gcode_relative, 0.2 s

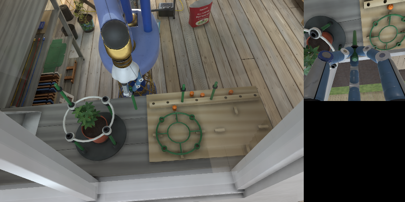R 469 79 277, 0 0 -100, 63 78 0, 6, tips 0 -10 146, 10 6 146, -10 6 146. Base. Camera 918 180 887, -54 -3 -84, 5 100 -7

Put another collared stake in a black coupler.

G91 G1 X26.0 Y-28.1 Z28.5 A0.0 B0.0 C0.0 S0.0
